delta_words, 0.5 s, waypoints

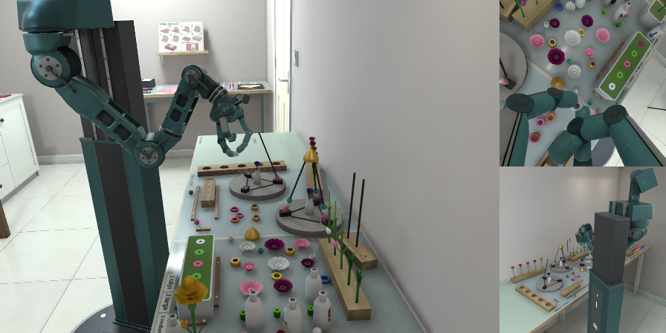R -56 348 1019, 16 84 -51, -97 3 -25, 17, tips 0 -16 147, -18 -11 99, -12 7 153. Base. Camera 620, -1 36 93, 100 3 0

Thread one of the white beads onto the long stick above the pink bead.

R near 1 close 15t500513492i500500500m514492491 B505500559
